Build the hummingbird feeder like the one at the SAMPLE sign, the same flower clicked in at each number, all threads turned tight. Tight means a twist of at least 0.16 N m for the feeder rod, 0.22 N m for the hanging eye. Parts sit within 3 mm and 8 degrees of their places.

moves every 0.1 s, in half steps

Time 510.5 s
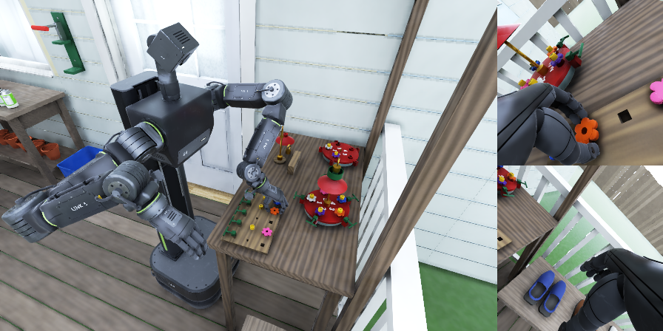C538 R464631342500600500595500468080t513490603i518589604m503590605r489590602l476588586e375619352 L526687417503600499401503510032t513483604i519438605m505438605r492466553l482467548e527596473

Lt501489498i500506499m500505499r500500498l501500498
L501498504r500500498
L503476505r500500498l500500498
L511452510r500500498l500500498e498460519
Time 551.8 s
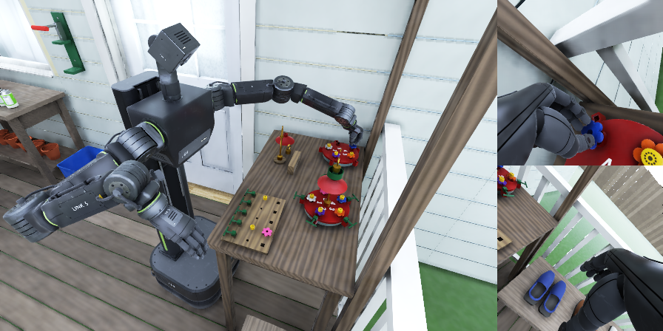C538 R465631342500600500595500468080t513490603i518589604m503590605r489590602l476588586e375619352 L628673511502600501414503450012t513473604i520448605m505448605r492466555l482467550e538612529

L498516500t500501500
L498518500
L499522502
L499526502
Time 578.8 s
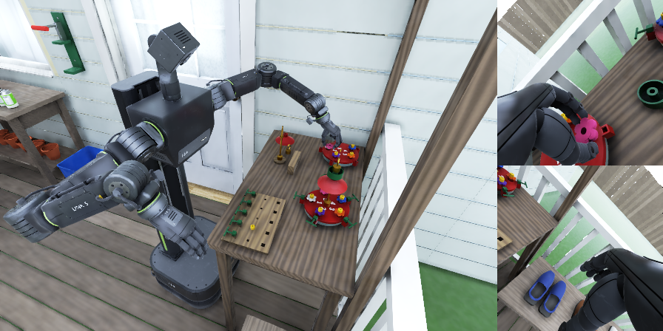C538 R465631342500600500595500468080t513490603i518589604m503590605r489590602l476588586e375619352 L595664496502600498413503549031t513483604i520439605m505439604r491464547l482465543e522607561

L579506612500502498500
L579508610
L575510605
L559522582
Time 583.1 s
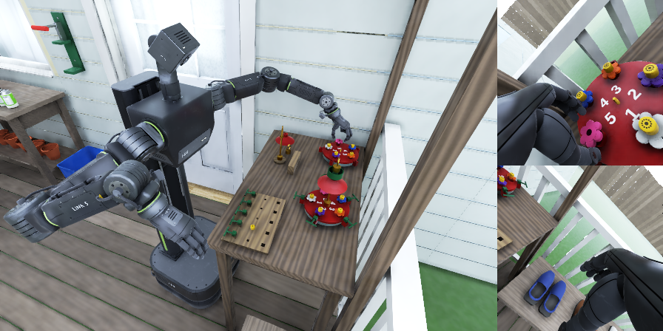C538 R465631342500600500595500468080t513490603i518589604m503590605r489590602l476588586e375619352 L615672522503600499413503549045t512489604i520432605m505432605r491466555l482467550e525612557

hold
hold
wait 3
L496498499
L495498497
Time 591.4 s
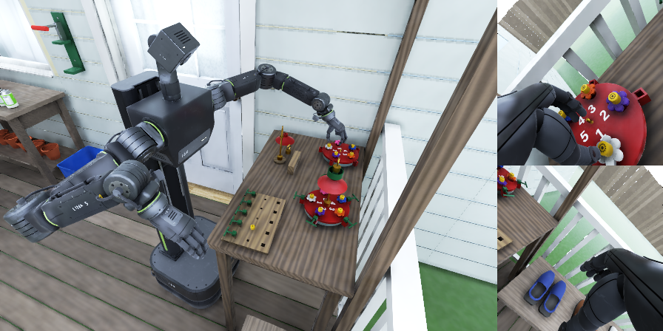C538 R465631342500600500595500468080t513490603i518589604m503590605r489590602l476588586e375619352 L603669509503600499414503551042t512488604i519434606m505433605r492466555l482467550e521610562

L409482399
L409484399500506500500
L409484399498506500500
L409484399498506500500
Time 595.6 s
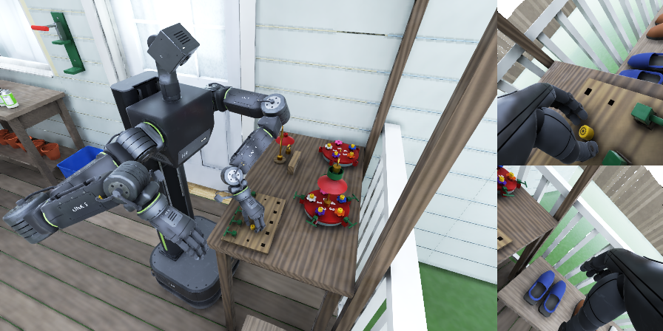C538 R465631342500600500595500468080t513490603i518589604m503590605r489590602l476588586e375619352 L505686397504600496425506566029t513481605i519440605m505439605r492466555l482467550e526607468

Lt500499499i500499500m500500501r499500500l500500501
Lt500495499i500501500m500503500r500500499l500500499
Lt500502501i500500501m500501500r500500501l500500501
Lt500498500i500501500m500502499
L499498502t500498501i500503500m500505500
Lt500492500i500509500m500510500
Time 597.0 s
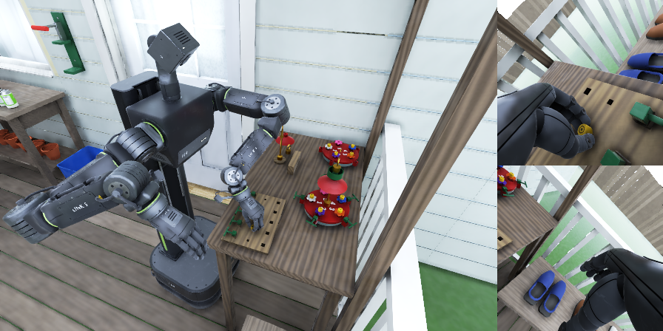C538 R465631342500600500595500468080t513490603i518589604m503590605r489590602l476588586e375619352 L505686397504600496425506566010t513472604i520450605m505448605r492466554l483467549e526608468

L504474507t500496499l500500498e501478506
L513448518t500496499m500504499r500500498l500500498e507456521
L536436545t500495499r500500498l500500498
L559438572r500500498l500500498
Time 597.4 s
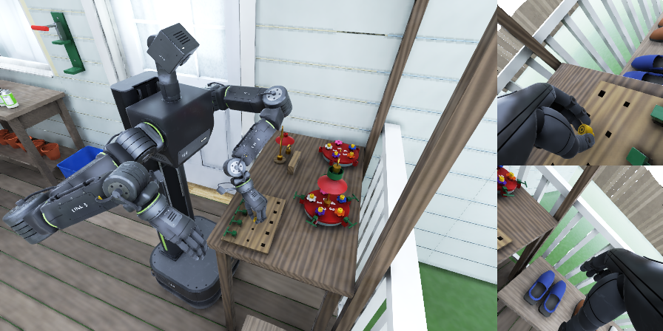C538 R464631342500600500595500468080t513490603i518589604m503590605r489590602l476588586e375619352 L509678401505600496425506566010t513472604i520450604m506449605r492466552l482467547e528601472

L578442592t500494499i499502500r500500498e542450611
L585444601t500493498m499505498r500500498l500499498e534450623
L585446601502500500500t500492498i499503499r500499498e526452632
L585446601l500499498e517462638
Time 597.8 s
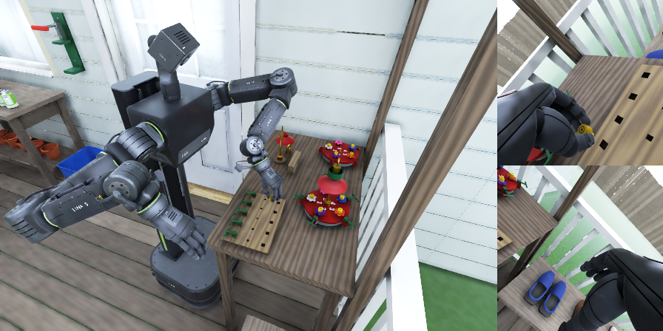C538 R465631342500600500595500468080t513490603i518589604m503590605r489590602l476588586e375619352 L524668418505600495425507566009t513471604i519450605m505449605r492466549l482466544e535592494

L585446601r500499498e506466641
L587450602e496474641
L588466606e489490639
L590482606e487518639
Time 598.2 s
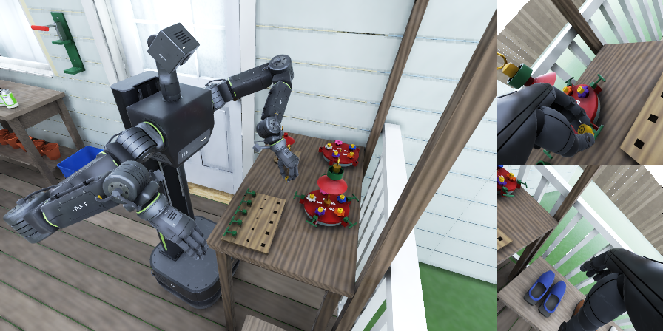C538 R465631342500600500595500468080t513490603i518589604m503590605r489590602l476588586e375619352 L540660436505600496425506566009t513471604i519450605m505449605r492465548l482466543e535588520

L590496608i500503499r499499499l500499499e482542634
L592502607e476560629
L593504609
L591506609e462554604
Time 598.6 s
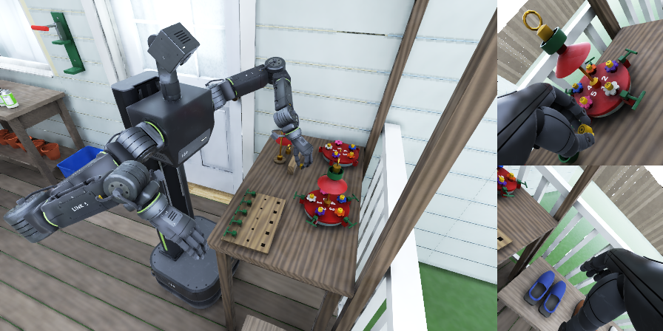C538 R465631342500600500595500468080t513490603i518589604m503590605r489590602l476588586e375619352 L557660456504600496425506566009t513471604i520450605m505449605r491464547l482465542e531597544

L590506608e458548591
L590506608e460538572
L590506608
L590504608
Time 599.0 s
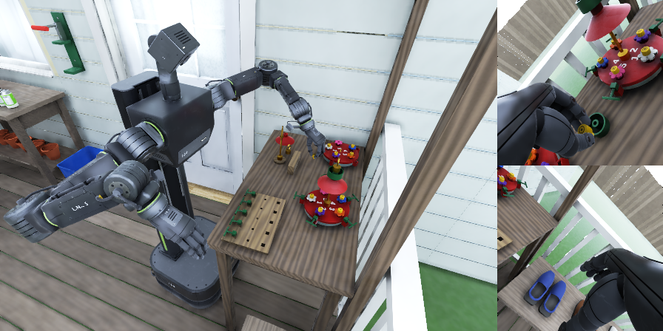C538 R465631342500600500595500468080t513490603i518589604m503590605r489590602l476588586e375619352 L573662475504600496425506566009t513471604i520451605m505449605r491464547l482465542e523604558

L592504607
L592504605
L590506606
L590504608
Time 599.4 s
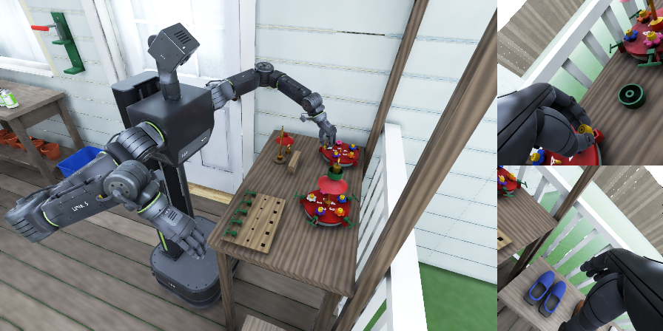C538 R465631342500600500595500468080t513490603i518589604m503590605r489590602l476588586e375619352 L590663494504600496425506566009t513471604i520451605m505449605r491464547l482465542e519608564

L590506608
L590504608t499493498r500499500
L590504606
L586506600
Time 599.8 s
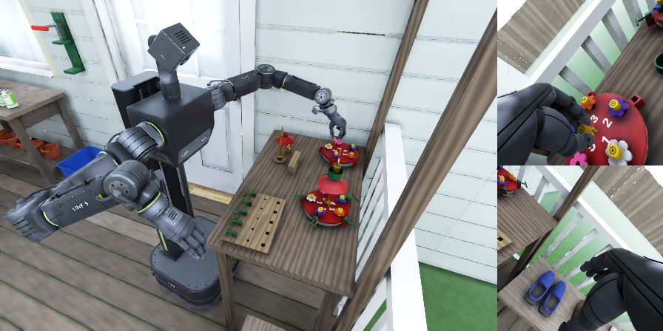C538 R465631342500600500595500468080t513490603i518589604m503590605r489590602l476588586e375619352 L607664513504600496425506566009t513471604i520451604m505449605r491464547l482465542e521610562

L567520578
L543534551
L521530526
hold
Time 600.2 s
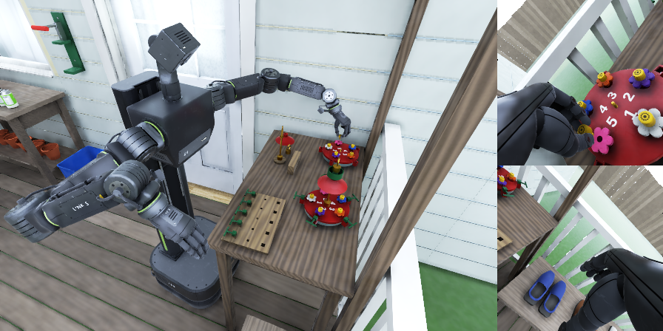C538 R465631342500600500595500468080t513490603i518589604m503590605r489590602l476588586e375619352 L615669522504600496425506566009t513471604i520451604m505449605r491464547l482465542e525613557

hold
Lt499495499i500501500m500504499l500500501
Lr500501501l500501501
hold
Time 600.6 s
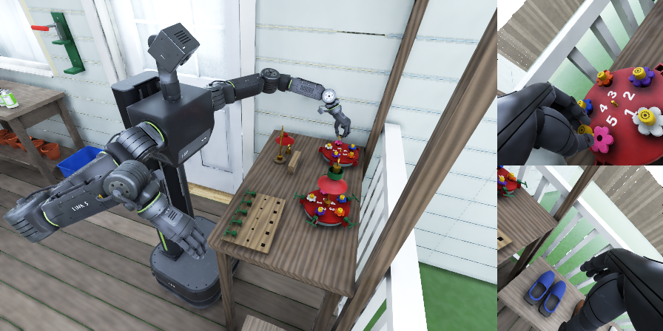C538 R465631342500600500595500468080t513490603i518589604m503590605r489590602l476588586e375619352 L615669523505600496425506566010t512472605i520450605m505449606r491464548l481465543e525613557

Lr500501501l501501501
L498498499
L497498497
hold
Lt500494498i499502499
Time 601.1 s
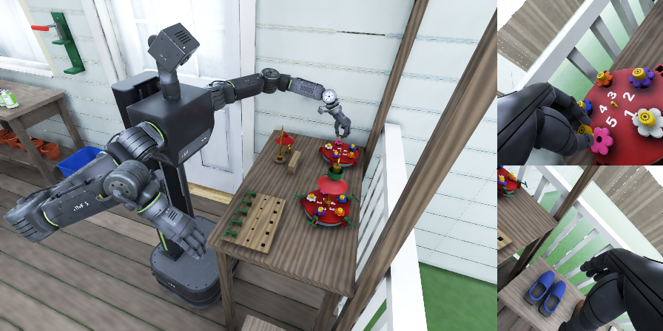C538 R465631342500600500595500468080t513490603i518589604m503590605r489590602l476588586e375619352 L615669522505600496425506566010t512472605i520450605m505449606r492465548l482466544e525613557

Lm500505498
Lt500493498i500503500m500506498
hold
L496504501500500498500
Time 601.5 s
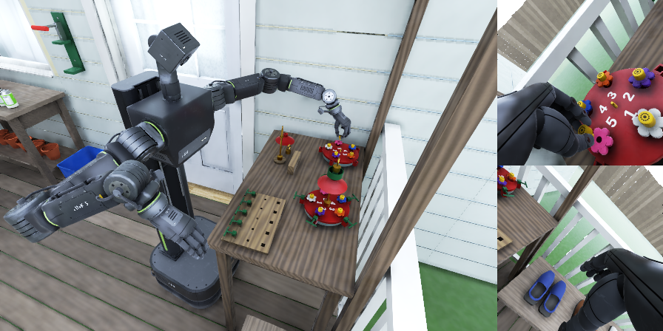C538 R465631342500600500595500468080t513490603i518589604m503590605r489590602l476588586e375619352 L615669522505600496425506566009t512472604i520451605m505450606r492465548l482466544e525613557

L496514501497500495500
L494522501497500495500
L496522501
L497516503500500498500
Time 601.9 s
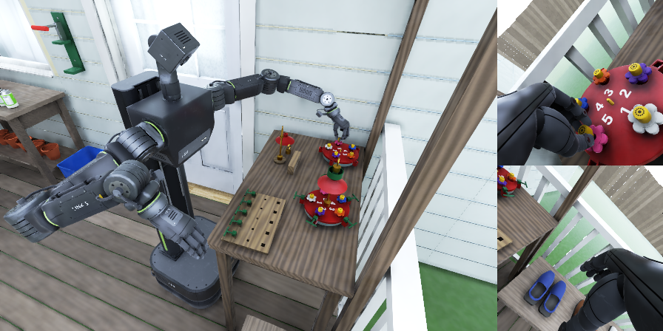C538 R465631342500600500595500468080t513490603i518589604m503590605r489590602l476588586e375619352 L614673522507600495425509566009t512472605i520452605m505450606r492465548l482466544e525614558

L498508500
hold
hold
hold
L498506500
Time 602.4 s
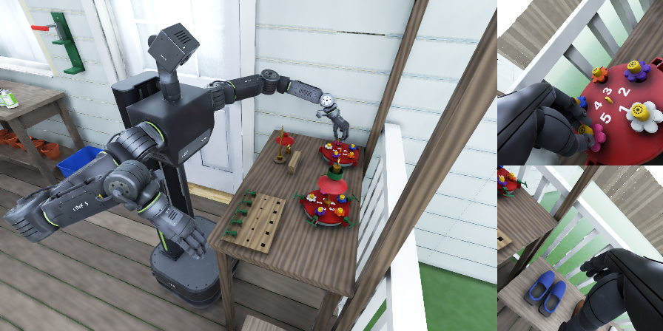C538 R465631342500600500595500468080t513490603i518589604m503590605r489590602l476588586e375619352 L614673522508600495425509566009t512472605i520452605m505450606r492465548l482466544e525615557

L498514500
hold
L498506500
hold
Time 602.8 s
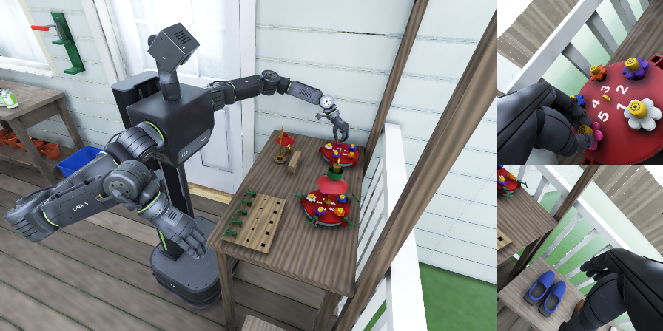C538 R465631342500600500595500468080t513490603i518589604m503590605r489590602l476588586e375619352 L614675522508600495425509566009t512472605i520452605m505450606r492465548l482466544e525615557

Lt501492498i499502499
Li499503498m500506497r500499500
Lt501493498i499502499m500505498
Lt500498499i500501500m500502499r500500499
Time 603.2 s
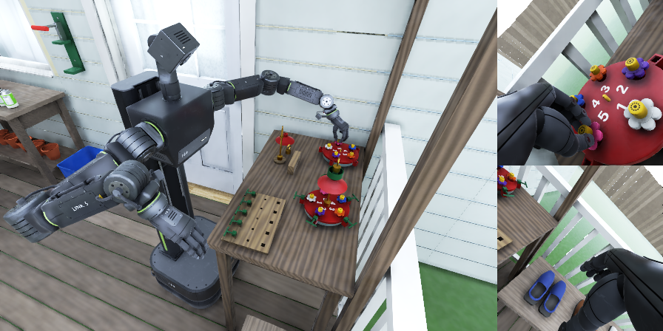C538 R465631342500600500595500468080t513490603i518589604m503590605r489590602l476588586e375619352 L614675522507600495425509566009t512472605i519452605m505450606r492464548l482466544e525616557

Lt500501500i500499501m500499500r500501500
Lt500502500i500499500m500499500
L498500500t500502500i500498500m500498500
Lt500503500i500497500m500498500
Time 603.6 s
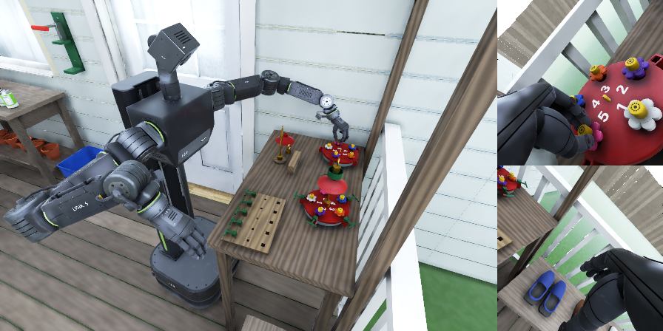C538 R465631342500600500595500468080t513490603i518589604m503590605r489590602l476588586e375619352 L614675522507600495425509566011t512473604i520450605m505448606r492465549l482466544e525616557

Lt500507500i500493500m500494500r500500501l500500501
Lt500514500i500489500m500490499r500501502l500501502
Lt501521500i500486500m500487499r500502503l501502503
Lt501520500i500489500r500502503
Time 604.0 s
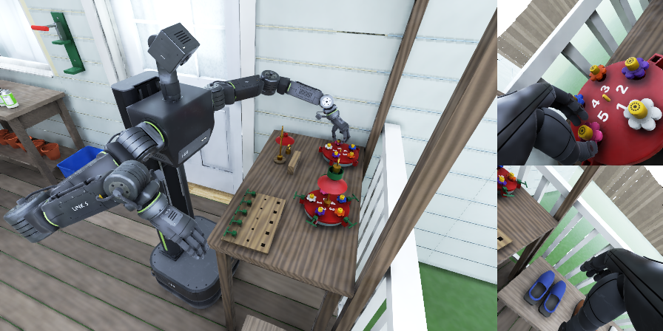C538 R465631342500600500595500468080t513490603i518589604m503590605r489590602l476588586e375619352 L614675522507600495425509566035t512485604i520438605m505438605r492466551l482467546e525616557

Lt500506500r500500502l500501502
Lt500498500r500500502
Lt500495500l500500501
Lr500500502l501500501
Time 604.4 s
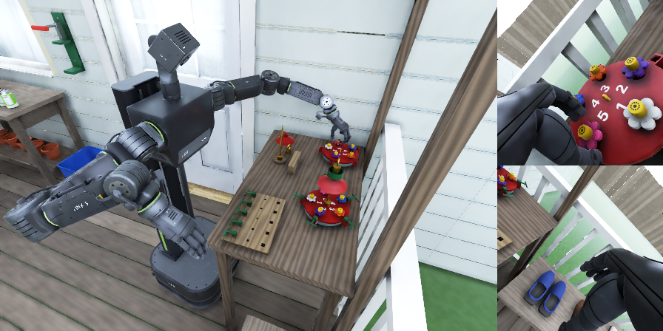C538 R465631342500600500595500468080t513490603i518589604m503590605r489590602l476588586e375619352 L614675522507600495425509566045t513490604i520432605m505432605r492467553l482468548e525616557

L498494500
L498482500l500500501
L498470500r500499501
L498464500l500499501
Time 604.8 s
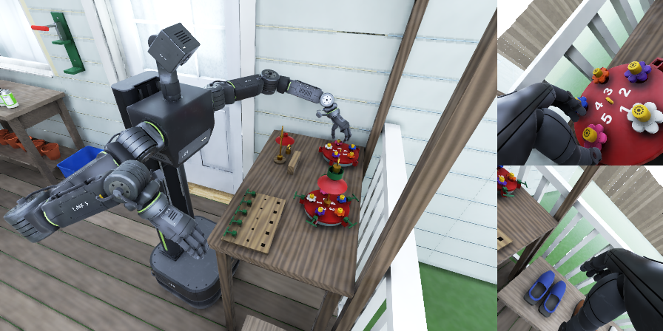C538 R465631342500600500595500468080t513490603i518589604m503590605r489590602l476588586e375619352 L614672522508600495425509566045t513489604i520432605m505432605r492467555l482468549e525615558

L498466500
L498476500
hold
hold
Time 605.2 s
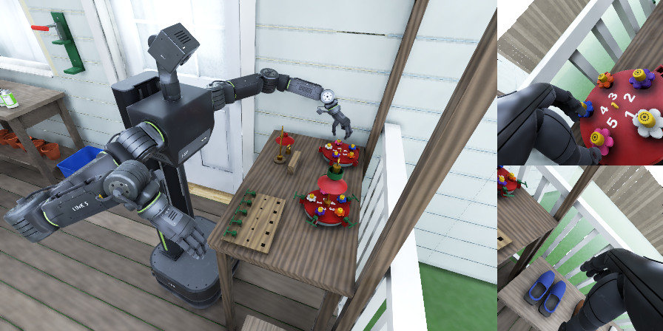C538 R465631342500600500595500468080t513490603i518589604m503590605r489590602l476588586e375619352 L614668522508600495425509566045t513489604i520432605m505432605r492466555l482467550e524613558

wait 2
Lt500502501i500497501m500504499
Lt500508501i498490501m499515491
Lt500516500i495484499m499526476
Lt500518499i495484498m500525465
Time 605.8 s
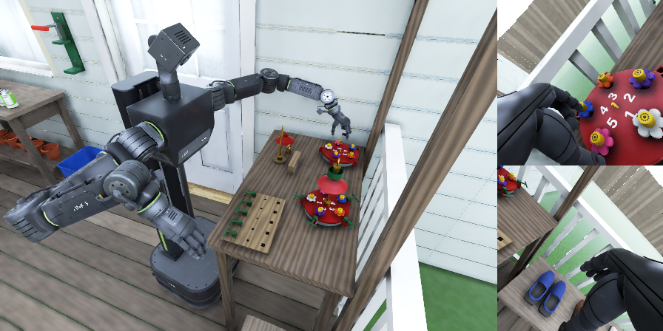C538 R465631342500600500595500468080t513490603i518589604m503590605r489590602l476588586e375619352 L614669522508600495425509566052t513501605i516419606m504455587r492466555l482467550e524613558

Lt500513498i495489498m501513471
Lm501504483
Lm501501493
hold
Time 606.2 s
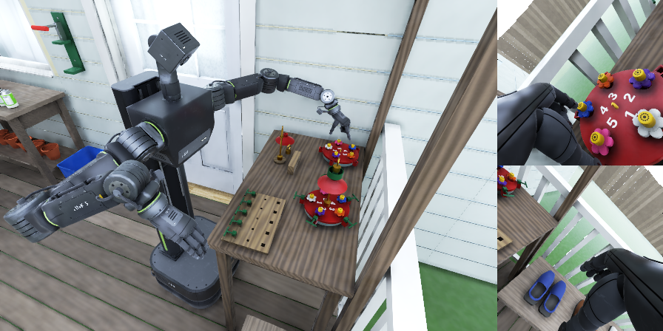C538 R465631342500600500595500468080t513490603i518589604m503590605r489590602l476588586e375619352 L614669522508600495425509566060t513510603i513412604m505463563r492466555l482467550e524613558

hold
hold
Re504498499 L474502504504484499500t500490501i500505501e479486524
L450508506508466498500t500485501i500511501
L421518507510450500500t500485501i500512501
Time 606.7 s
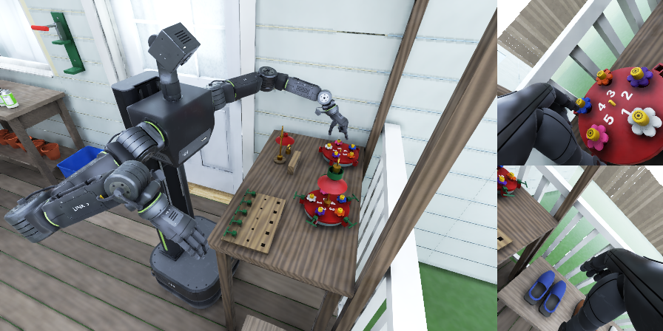C538 R465631342499600500595501468080t513490603i518589604m503590605r489590602l476588586e375619352 L611669523508600498420508559048t513502604i513419606m506464563r492466555l482467550e521612562

L404524505512440499500t500487500i500508499
L399530506514432499500t500487500i500508499
L399534506514426499500t500488500i500510500
L401542510515426501500t500496500i500512500
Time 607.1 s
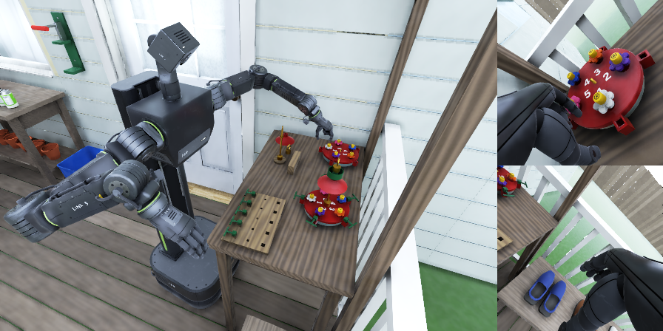C538 R465631342500600500595500468080t513490603i518589604m503590605r489590602l476588586e375619352 L593675524507599509403504524025t513485605i513432605m506464563r492466555l482467550e511614572

L408550510515430502500t500498500i500505500
L424550510514444505500t500498500i500505500
L442542508509458504500t500497500
L465528507505474505500t500497499i500506499m500500499
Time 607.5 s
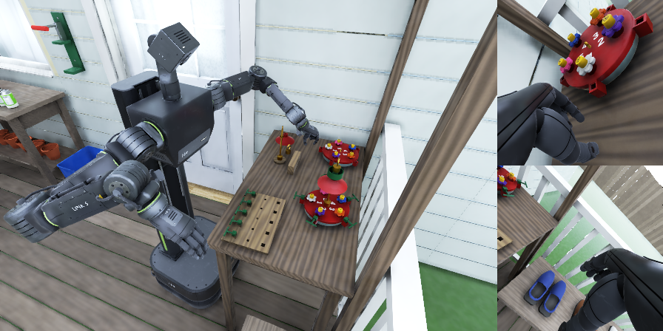C538 R465631342500600500595500468080t513490603i518589604m503590605r489590602l476588586e375619352 L579683526501598518401503487018t513482605i513440606m506464563r492466555l482467550e511615572

L483514504503488503500t500499500i500501500
hold
hold
Lm500500501
hold
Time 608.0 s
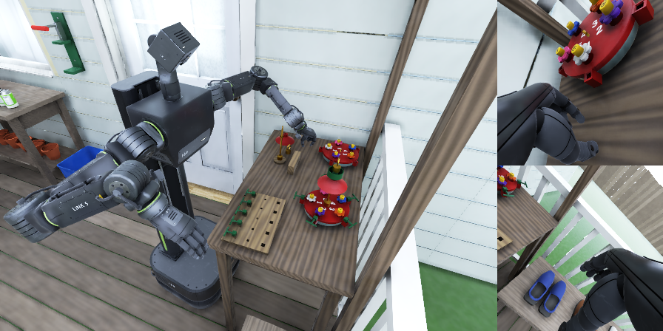C538 R465631342500600500595500468080t513490603i518589604m503590605r489590602l476588586e375619352 L577685526498598519402502482017t513482605i513441606m506464563r492466555l482467550e511615571

hold
R498498500 L498496500
R498492500 L498490500
R498482500e500480500 L498482500e500484500
R498470500e498468500 L498472500e501470498
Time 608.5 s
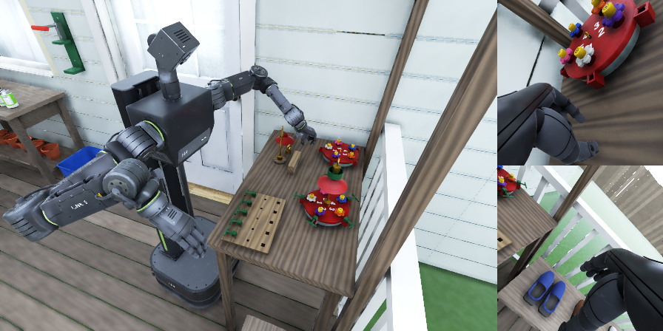C538 R465629342500600500595501468080t513490603i518589604m503590605r489590602l476588586e375618352 L577683526498598519402502482017t513482605i513441606m506464563r492466555l482467550e511615571

R499460502e498456500 L498460500e503456497
R497450503e500452500 L498450500e502450500
R496442501e502446500 L498440500e500448500
R498436500e503442497 L499436502e499446502
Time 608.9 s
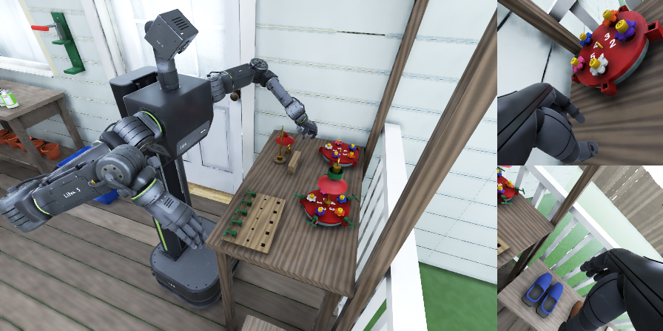C538 R465619342500600500595500468080t513490603i518589604m503590605r489590602l476588586e375610352 L577674526498598519402502482017t513482605i513441606m506464563r492466555l482467550e511606571

R498438500e503442497 L499438502e498448500
R498444500e502446500 L498444500e500450500
R498448500e500448500 L498448500e502450500
R498448500e500448500 L498448500e502448500
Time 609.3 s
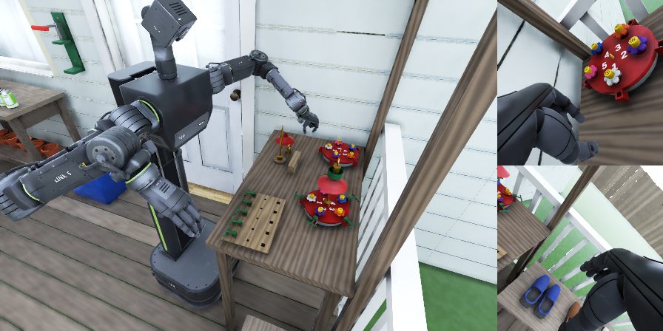C538 R465609342500600500595500468080t513490603i518589604m503590605r489590602l476588586e376600352 L577664526498598519402502482017t513482605i513441606m506464563r492466555l482467550e511597572

R499446502e500446500 L499448502e502448500
R499450502e500448500 L499450502e501448498
R499448502e500448500 L499448502e501448498
R498448500e500448500 L498446500e501446498
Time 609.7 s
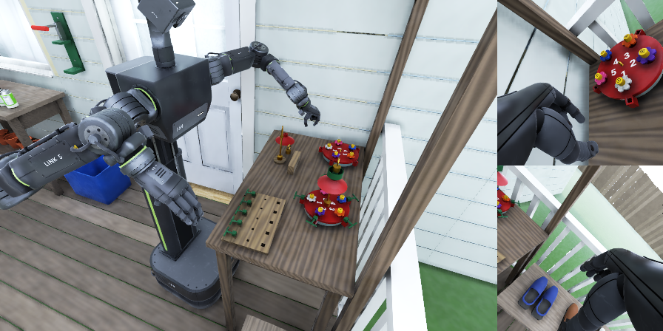C538 R465600342500600500595500468080t513490603i518589604m503590605r489590602l476588586e376591352 L577654526498598519402502482017t513482605i513441606m506464563r492466555l482467550e511587572

R498446500e500446500 L498446500e501446498
R498446500e500446500 L498446500e501446498
R496442501e500444500 L498442500e502446500
R496444501e500444500 L498442500e502446500
